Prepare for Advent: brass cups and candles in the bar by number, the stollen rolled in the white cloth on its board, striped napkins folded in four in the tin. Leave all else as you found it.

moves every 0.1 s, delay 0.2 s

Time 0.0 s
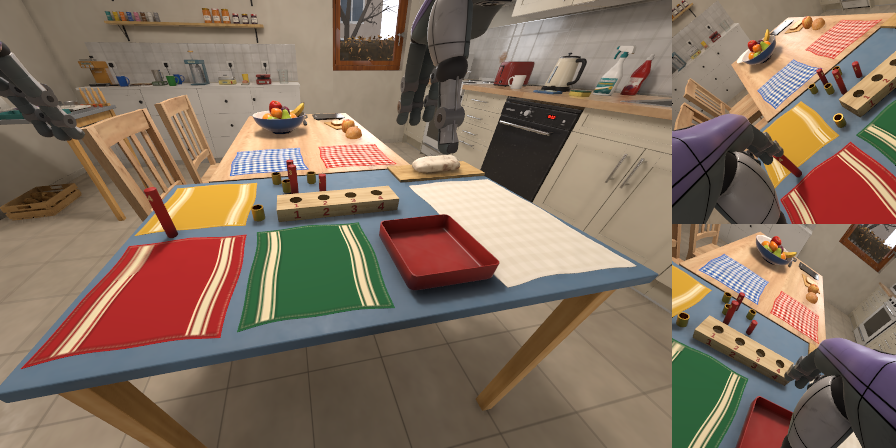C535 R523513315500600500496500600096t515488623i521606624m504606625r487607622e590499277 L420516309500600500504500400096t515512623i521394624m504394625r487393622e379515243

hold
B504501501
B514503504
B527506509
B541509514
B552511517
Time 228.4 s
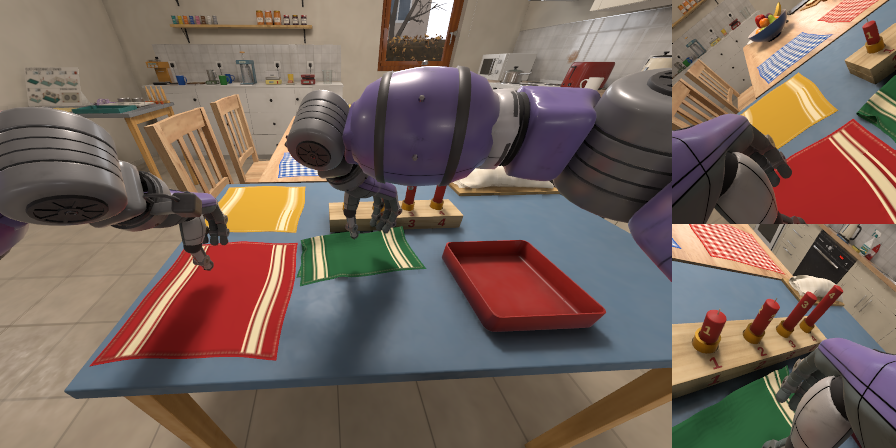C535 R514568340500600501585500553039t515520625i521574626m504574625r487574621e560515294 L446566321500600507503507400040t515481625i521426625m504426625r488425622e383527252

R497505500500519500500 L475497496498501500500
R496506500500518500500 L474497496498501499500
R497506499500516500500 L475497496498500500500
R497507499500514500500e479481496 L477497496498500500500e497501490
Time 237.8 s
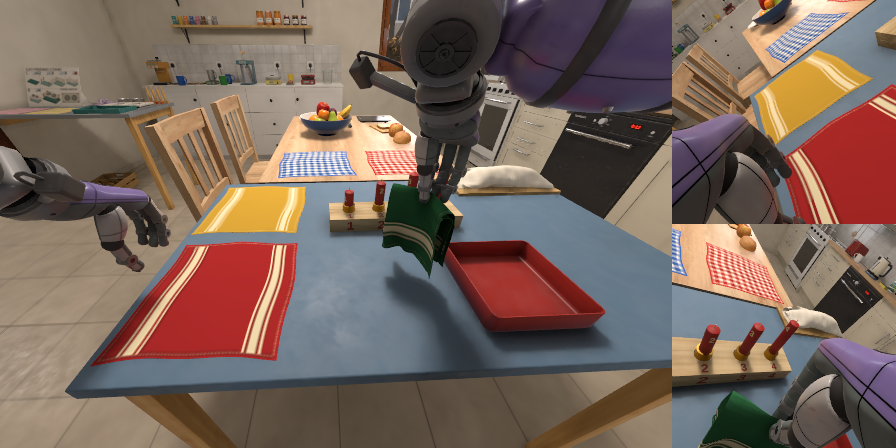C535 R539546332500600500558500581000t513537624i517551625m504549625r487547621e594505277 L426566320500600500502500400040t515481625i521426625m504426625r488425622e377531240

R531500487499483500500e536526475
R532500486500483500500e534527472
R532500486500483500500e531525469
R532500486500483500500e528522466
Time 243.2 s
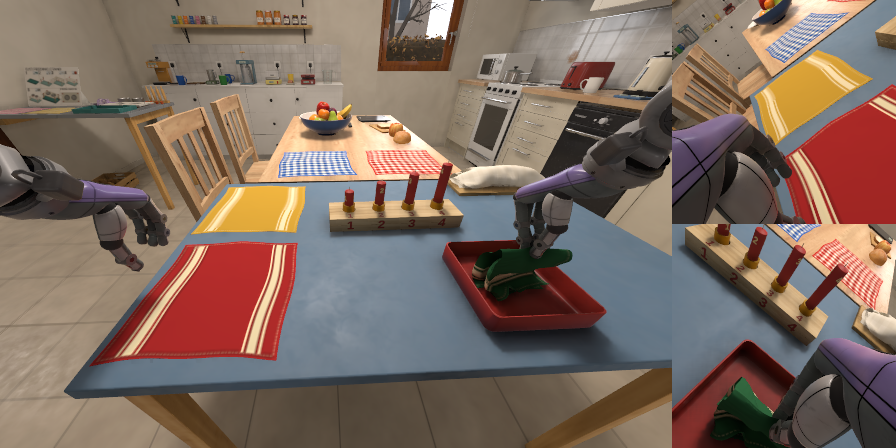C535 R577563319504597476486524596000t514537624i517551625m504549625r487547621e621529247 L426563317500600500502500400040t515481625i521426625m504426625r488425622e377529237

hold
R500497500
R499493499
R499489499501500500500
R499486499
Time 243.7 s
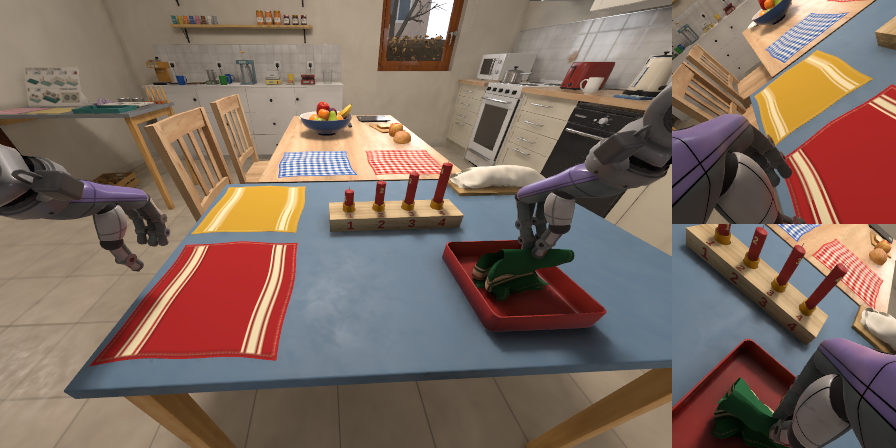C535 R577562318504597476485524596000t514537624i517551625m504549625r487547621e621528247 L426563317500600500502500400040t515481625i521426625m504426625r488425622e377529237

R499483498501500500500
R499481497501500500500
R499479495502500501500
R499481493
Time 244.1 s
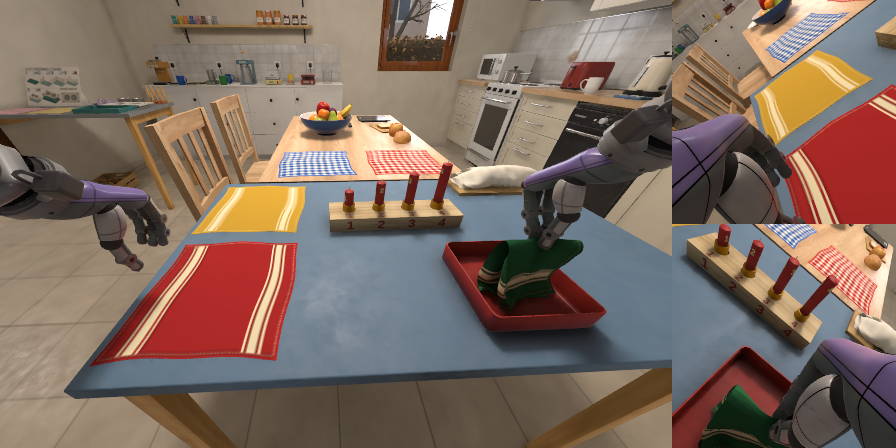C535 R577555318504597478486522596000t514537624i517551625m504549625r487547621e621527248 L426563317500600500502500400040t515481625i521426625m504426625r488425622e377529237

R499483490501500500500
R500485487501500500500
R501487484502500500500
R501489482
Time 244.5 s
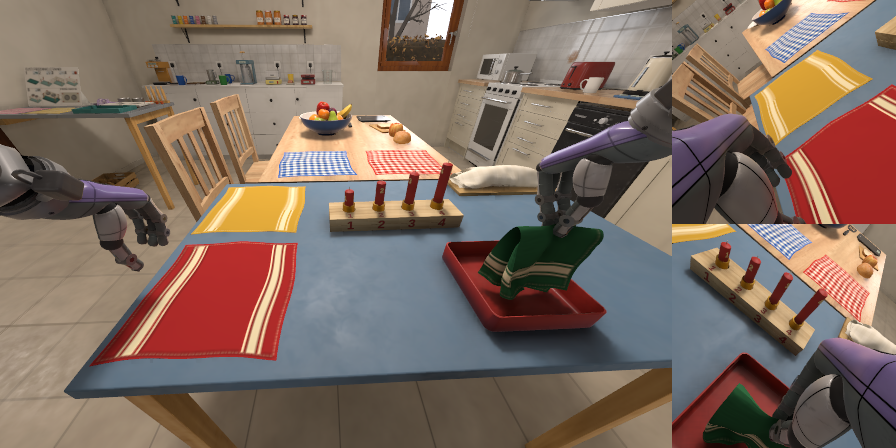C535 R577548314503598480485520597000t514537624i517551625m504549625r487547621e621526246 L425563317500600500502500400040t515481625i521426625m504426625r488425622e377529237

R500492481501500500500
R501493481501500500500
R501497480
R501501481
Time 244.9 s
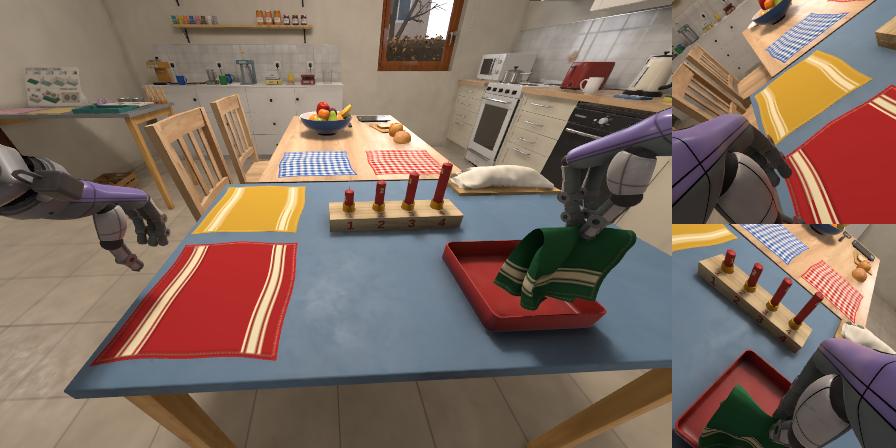C535 R577544306503598483485518597000t514537624i517551625m504549625r487547621e623526241 L426563317500600500502500400040t515481625i521426625m504426625r488425622e377529237

R501508484
R501513488
R500517493
R500519499
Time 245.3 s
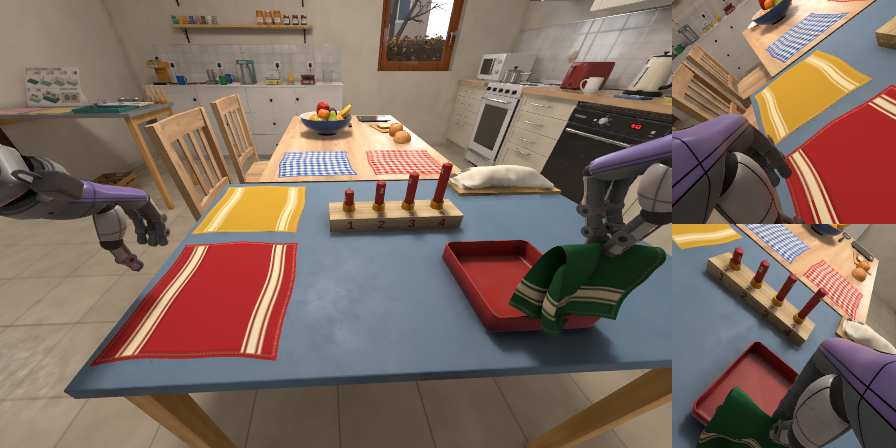C535 R577547300503598483485518597000t514537624i517551625m504549625r487547621e625529235 L426563317500600500502500400040t515481625i521426625m504426625r488425622e377529237

R500519504
R500519509
R499515513
R499512516
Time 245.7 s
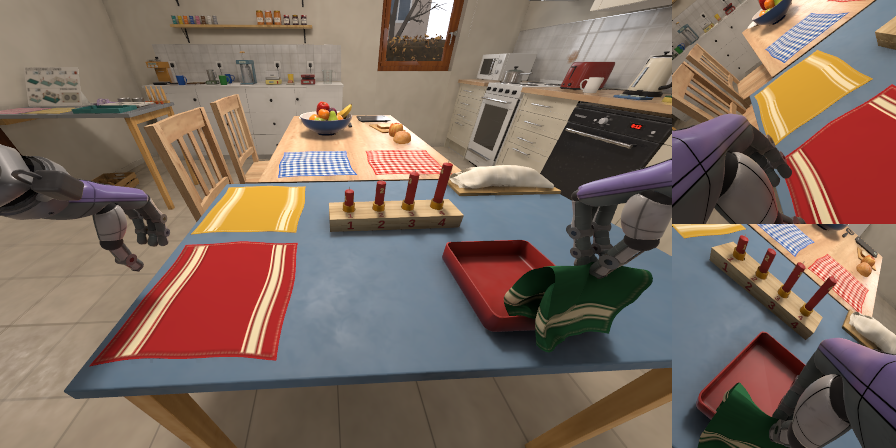C535 R577554301503598482485518597000t514537624i517551625m504549625r487547621e625530233 L426563317500600500502500400040t515481625i521426625m504426625r488425622e377529237

R499508516
R499507514
R500505511
R500504508
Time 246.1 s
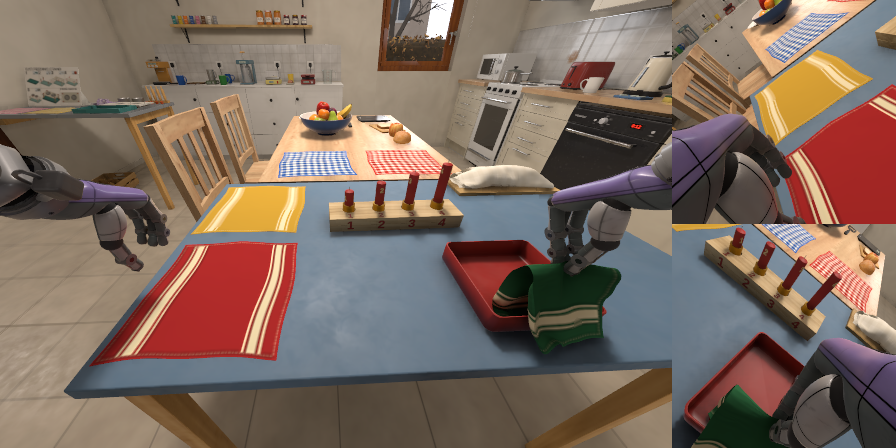C535 R577558307503598482485518597000t514537624i517551625m504549625r487547621e624530236 L426563317500600500502500400040t515481625i521426625m504426625r488425622e377529237

R500502504
R500501502501500500500
R500500500
hold
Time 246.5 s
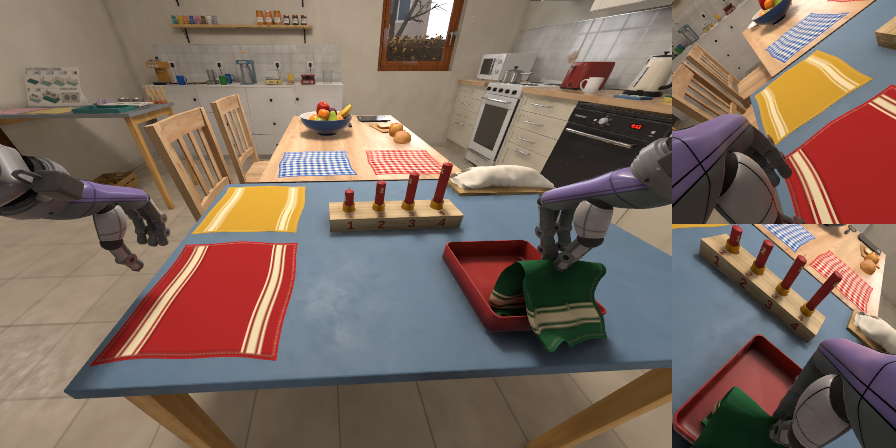C535 R577559309503598483485518597000t514537624i517551625m504549625r487547621e624530238 L426563317500600500502500400040t515481625i521426625m504426625r488425622e377529237

hold
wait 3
R500501503
R500503506
R499505510
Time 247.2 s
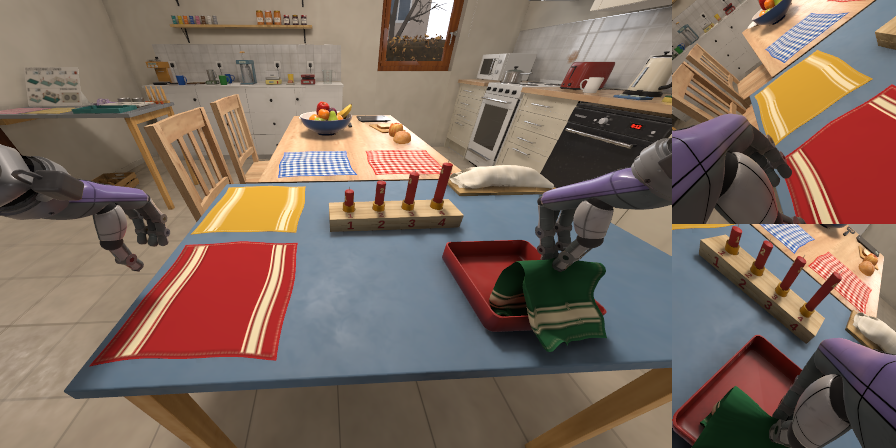C535 R577559309503599483485517597000t514537624i517551625m504549625r487547621e624530238 L426563317500600500502500400040t515481625i521426625m504426625r488425622e377529237

R499506512500501500500
R499507514
R499509515
R499510516500501500500
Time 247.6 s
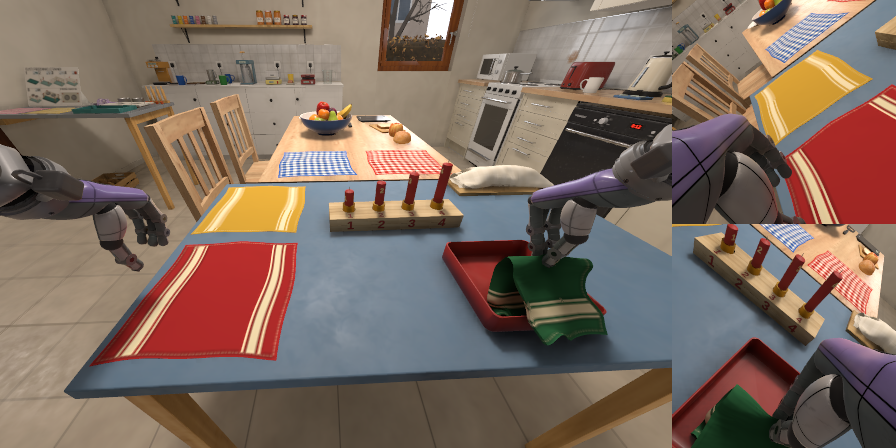C535 R577562314503598483486517597000t514537624i517551625m504549625r487547621e623530241 L426563317500600500502500400040t515481625i521426625m504426625r488425622e377529237

R499510516501501500500
R500511516
R500511515502501500500
R499512515502501501500
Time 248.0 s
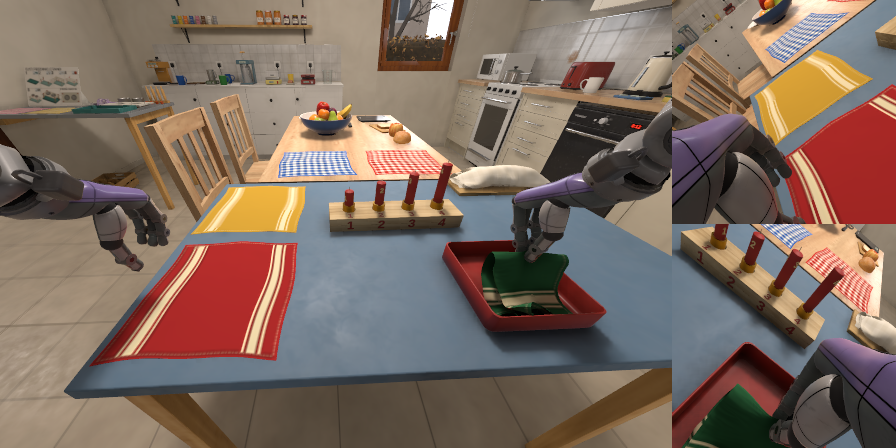C535 R576566321503599483487517598000t514537624i517551625m504549625r487547621e622531246 L426563317500600500502500400040t515481625i521426625m504426625r488425622e377529237

R499512514503501501500e498499505
R499513514503501500500
R500513513503501500500
R499512511502501500500
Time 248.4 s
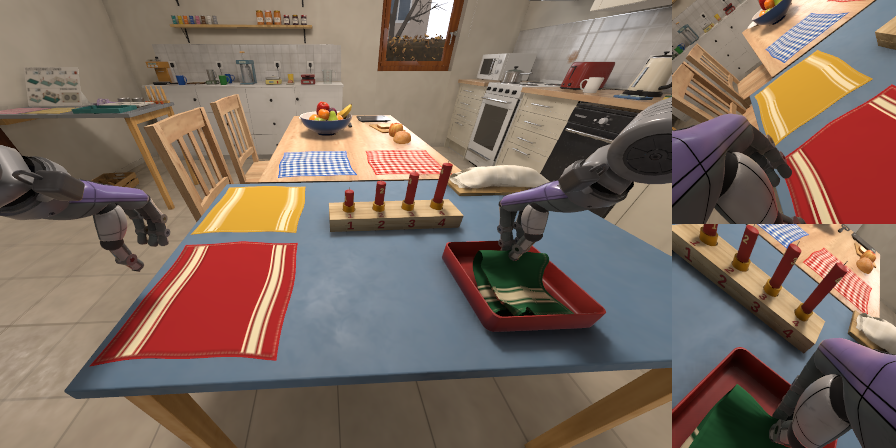C535 R576573329502599487489514598000t514537624i517551625m504549625r487547621e621534250 L426565320500600501502501400040t515481625i521426625m504426625r488425622e377531239

R500509509502501500500
R500507507
R500505505501501500500
hold
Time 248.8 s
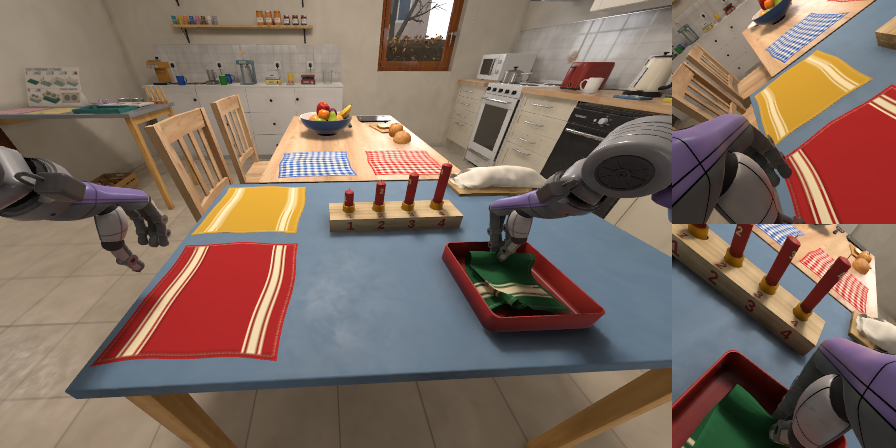C535 R576578333501599489490511599000t514537624i517551625m504549625r487547621e620535252 L426566320500600500502500400040t515481625i521426625m504426625r488425622e377531240

hold
hold
R500501499502500501500r500501500
R500502498504500501500t503513495i503494498m500503499r500507501
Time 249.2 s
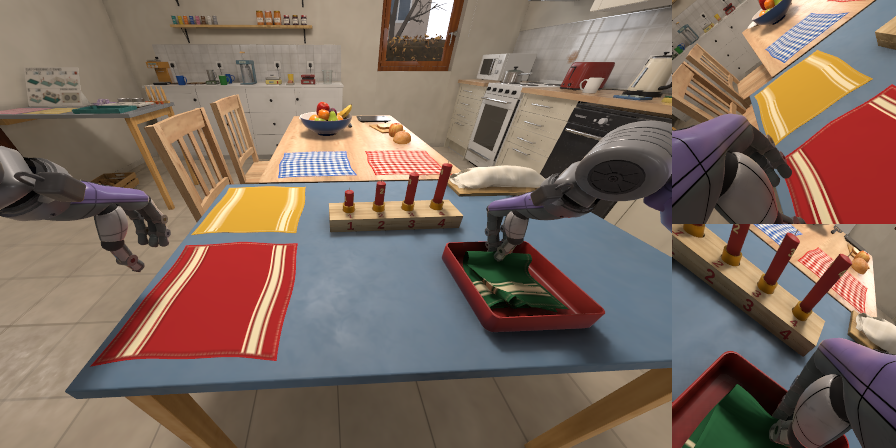C535 R576579334501599489491511599000t514537624i517551625m504549625r487547621e620535253 L426566320500600500502500400040t515481625i521426625m504426625r488425622e377531240

R500502497505500500500t502496499i503508501m500511500r499517501
R500501498505500500500t501484500i503522501m500523501r500523500
R500500499504500501500t500480501i502523499m500520501r500517500
R501499500503500501500t500485501i501517499m500515500r501509499
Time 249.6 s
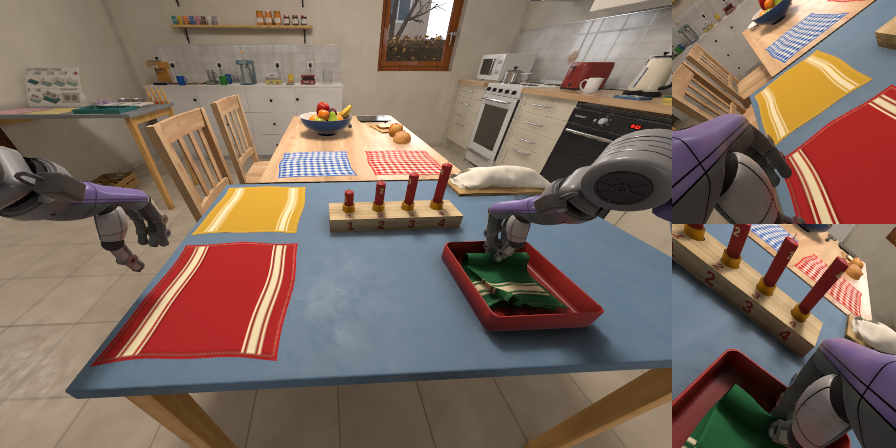C535 R576579333501600496491504599011t515533624i520559626m504560625r486562622e621536250 L426566320500600500502500400040t515481625i521426625m504426625r488425622e377531240

R500496500503500500500t500494500i500506499m500511499r501506500
R500493500t500499500i500501500m500508500
R500490500501500500500m500504500
R500487500m500498500
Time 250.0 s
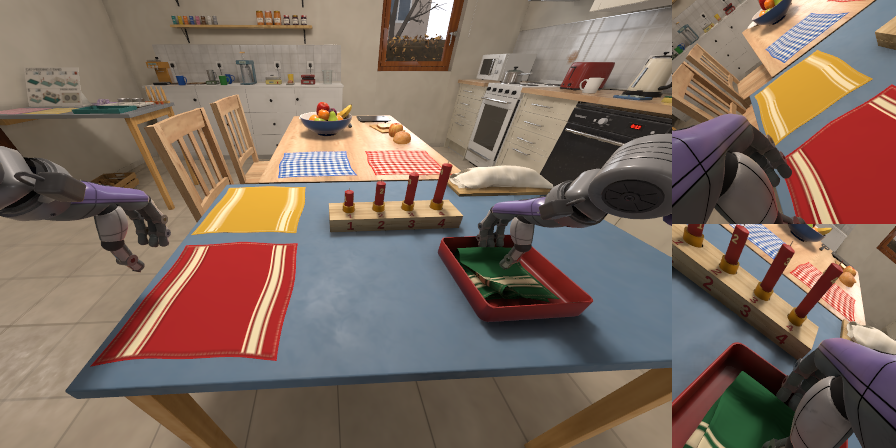C535 R576578333500600500491500600042t515519624i521575625m504577625r488573622e622536248 L426566320500600500502500400040t515481625i521426625m504426625r488425622e377531240

R500484499m500496500
R500482498
R500479496
R501477496
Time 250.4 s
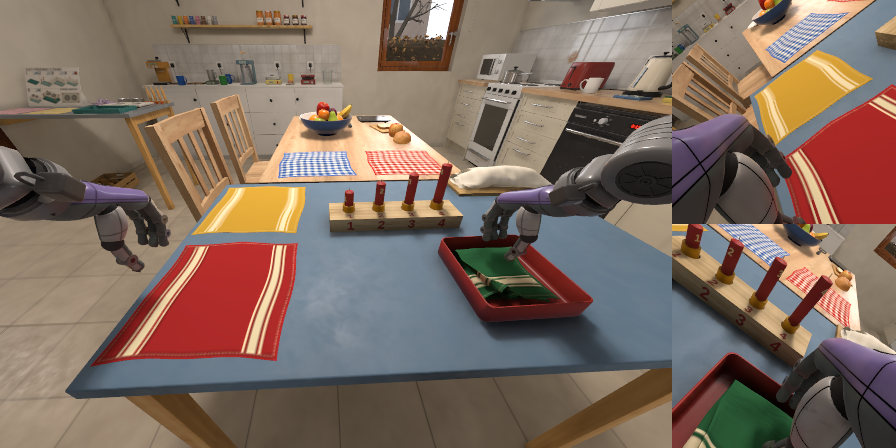C535 R576572333500600500491500600040t515519625i521574625m504575625r488574622e622535248 L426566320500600500502500400040t515481625i521426625m504426625r488425622e377531240

R501477495
R500480494
R500485495
R500491496
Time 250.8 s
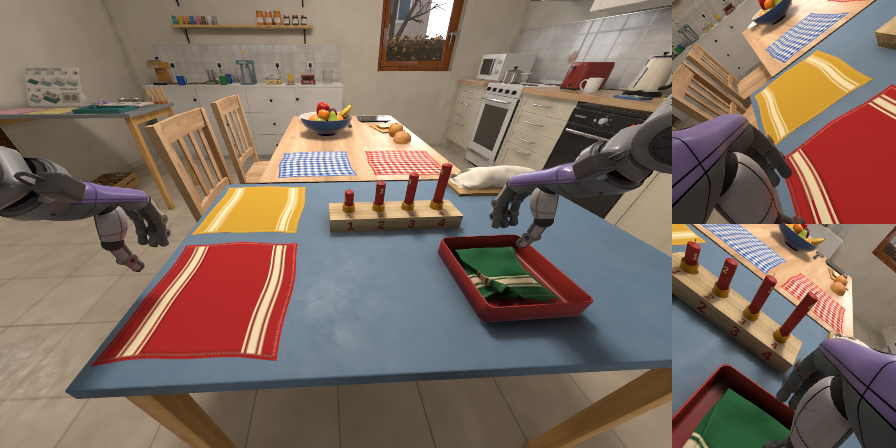C535 R576563331500600500491500600040t515519625i521574625m504574625r488574622e622533248 L426566320500600500502500400040t515481625i521426625m504426625r488425622e377531240

R500495498
hold
hold
hold
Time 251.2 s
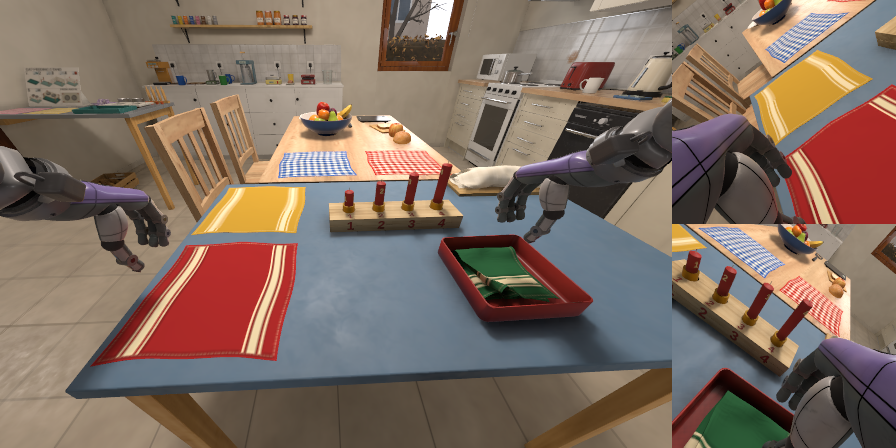C535 R576560330500600500491500600040t515519625i521574625m504574625r488574622e622533248 L426566320500600500502500400040t515481625i521426625m504426625r488425622e377531240

R494501499 L501500500
R486501499 L502501500
R477501498 L502503500
R469502498e494495515 L501505500
R461502497500501500500e491493521 L501506500
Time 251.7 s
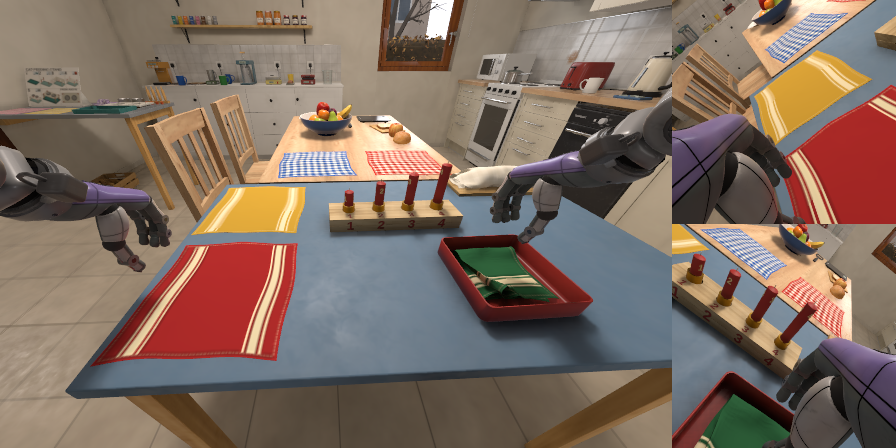C535 R571560330500600500491500600040t515519625i521574625m504574625r488574622e621533250 L426566320500600500502500400040t515481625i521426625m504426625r488425622e377531240

R456502496 L501506500
R452503496500501500500 L501507500
R451502496 L500506500
R452503496500501500500 L500508500
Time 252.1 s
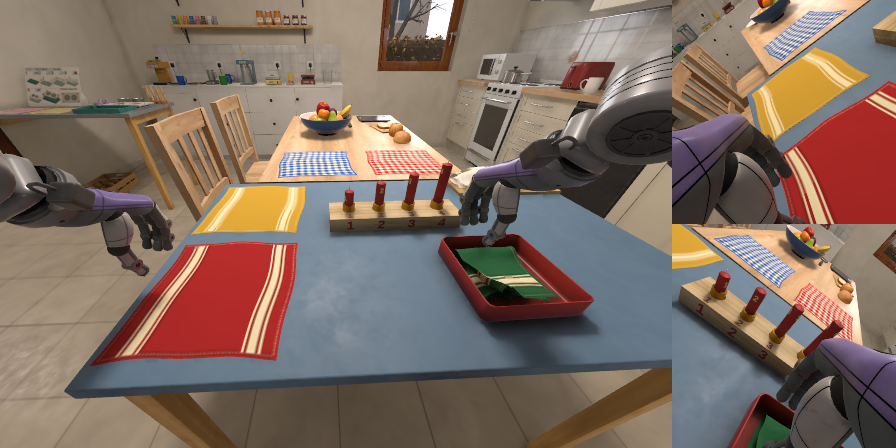C535 R554559326500600500492500600040t515519625i521574625m504574625r488574622e616527258 L427566317500600500502500400040t515481625i521426625m504426625r488425622e377530237

R452503496 L500508500
R452503496500501501500e470491533 L501508500
R452502496500501501500 L500507500
R453502496501501500500 L500507500
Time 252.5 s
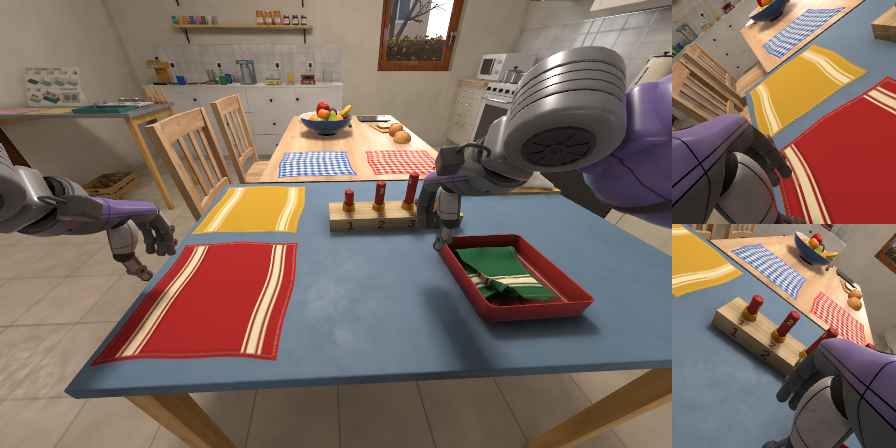C535 R534560324500600500493500600040t515519625i521574625m504574625r488574622e605525272 L427569317500600500502500400040t515481625i521426625m504426625r488425622e377530237

R452503496 L500507500
R452503496500501500500 L500508500
R453502496 L500507500
R452502495500501500500 L500507500
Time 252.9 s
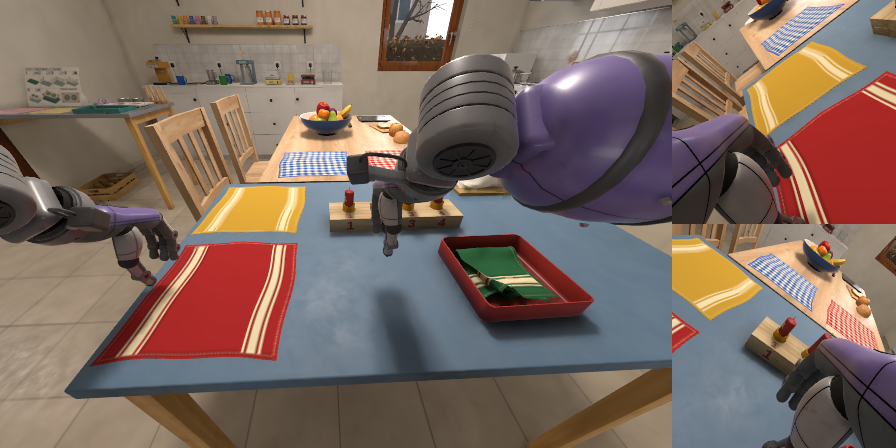C535 R515563325500600500495500600040t515519625i521574625m504574625r488574622e590525287 L427574320500600500502500400040t515481625i521426625m504426625r488425622e377534239

R452502496 L500507500
R452502496e455493516 L500508500
R453503496501501501500 L500507500
R452505496501502501500 L500507500
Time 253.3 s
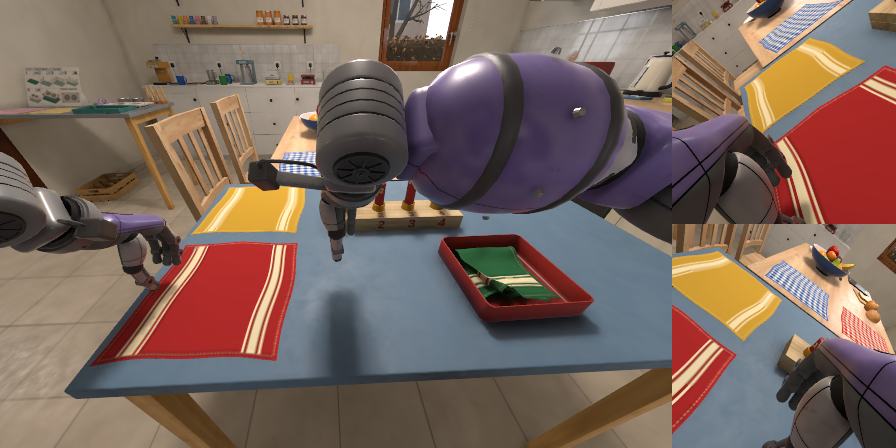C535 R495564323501600500496500600040t515519625i521574625m504574625r488574622e572523295 L427577320500600500502500400040t515481625i521426625m504426625r488425622e377534239

R455510496 L500507500
R460519496 L500507500
R469527497 L500507500
R480532498 L500506500
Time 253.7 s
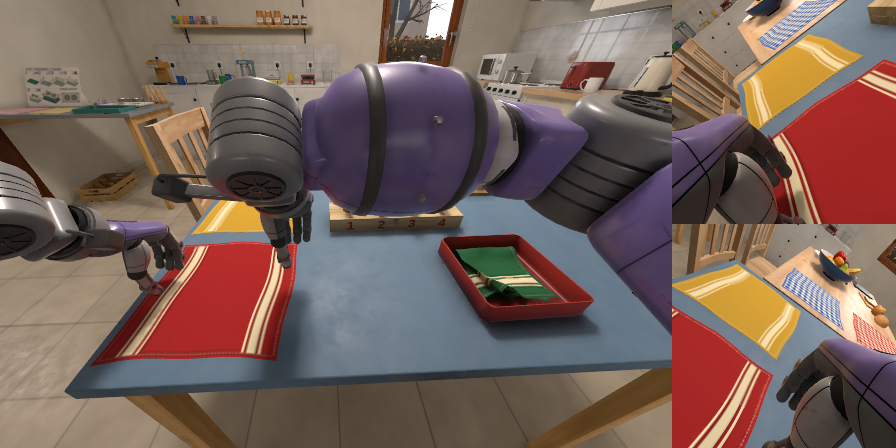C535 R477568322500600501498499600040t515519625i521574625m504574625r488574622e553523299 L427580320500600500502500400040t515481625i521426625m504426625r488425622e377535239

R490531500 L500505500
R496525500 L500504500
R499519500 L500503500
R500513499 L500504500
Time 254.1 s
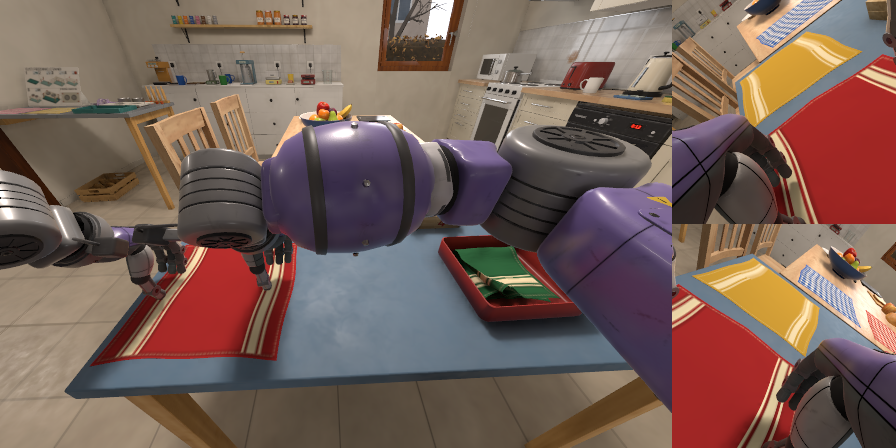C535 R471580321500600501498499600040t515519625i521574625m504574625r488574622e548530300 L427582320500600500502500400040t515481625i521426625m504426625r488425622e377536239

R500509500 L500506500
R500506500 L500507500
R500505500 L500505500
L500503500
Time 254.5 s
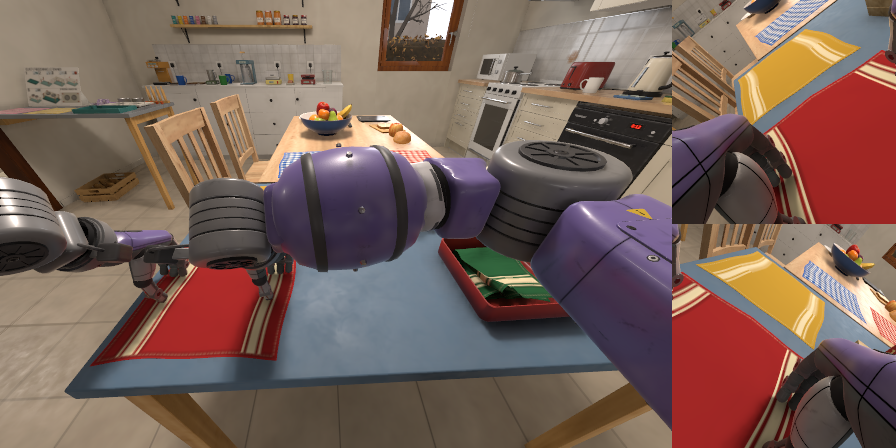C535 R471585321500600501498499600040t515519625i521574625m504574625r488574622e548532300 L427585320500600500502500400040t515481625i521426625m504426625r488425622e377536239

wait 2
Rt500505500i500495500m500496500r500494500 Lt500494500i500505500m500505500r500505500
hold
Ri500495500m500496500r500494500 Li500505500r500505500
Rt500505500i500495500m500496500r500494500 Lt501493499i500505500m500505500r500506500
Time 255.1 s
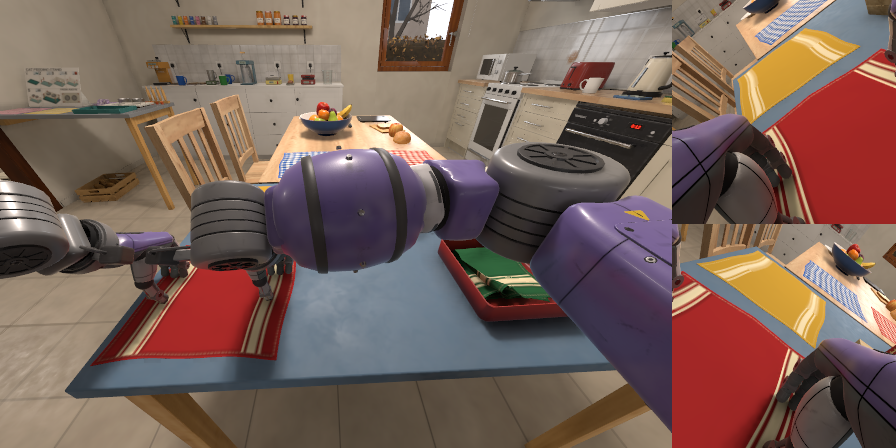C535 R473579321500600501498499600036t515521624i521572625m504572625r488571622e550527299 L429579320500600500502500400037t515480625i521428625m504429625r488428622e379531239

Rt500505500i500495500m500496500r500494500 Li500505500
Rt500505500i500495500m500496500r500494500 Li500505500m500505500r500506500
Rt501506500i500495500m500496501r500494500 Lt500496500i500505500m500505500r500506500
Rt501506500i500495500m500496501r500494500 Li500505500m500505500r500506500
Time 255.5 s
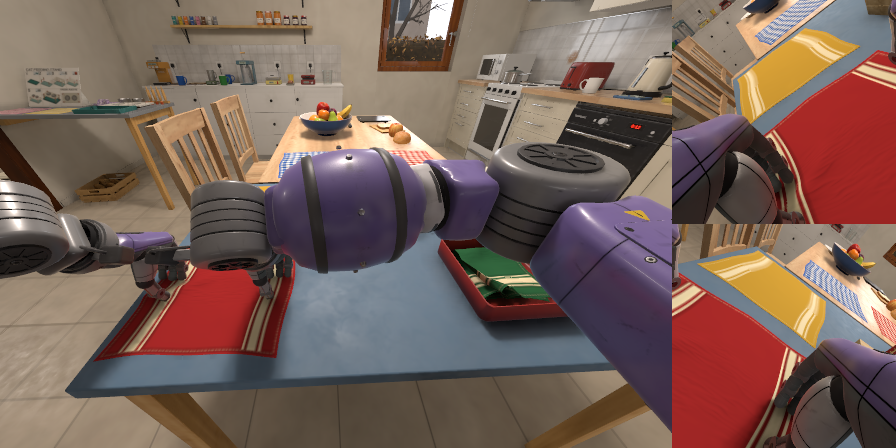C535 R473579321499600501498499600027t514524625i521566625m504567625r488564622e550527299 L430579320500600501502501400025t515474624i521434625m504434625r488434622e379531239

Rt501506500i500495500m500495500r500494500 Lt500497500i500505500m500505500r500506500
Rt500506500i500495500m500494500r500494499 Lt500496500i500505500m500505500r500506500
Rt500507500i500495500m500494500r500494499 Lt500496500i500506500m500505500r500506500
Rt500507500i500495500m500495500r500494500 Lt500496500i500506500m500505500r500506500
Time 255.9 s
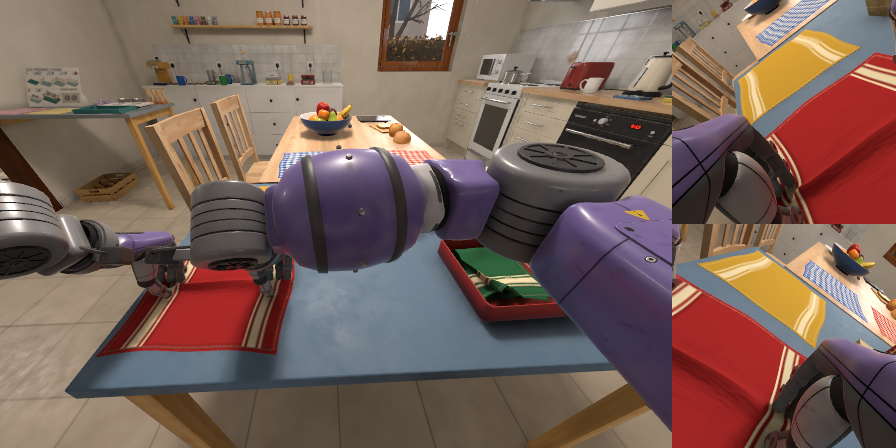C535 R473579321500600501498499600017t515529625i521560625m504562625r488556622e550527299 L430579320500600501502501400016t515471624i521439626m504440625r488442622e379531239

R501504501t500508500i500494500m500494500 Lt500496500i500506500m500505500r500506500
Rt500508499i500494500m500494500r500495500 Lt500495500i500506500m500505500r500506500
Rt500509499i500493499m500494500 Lt500495500i500507499m500505500r500505499
Rt500504499i500493498m500494499 Lt499495500i500507499m500505500
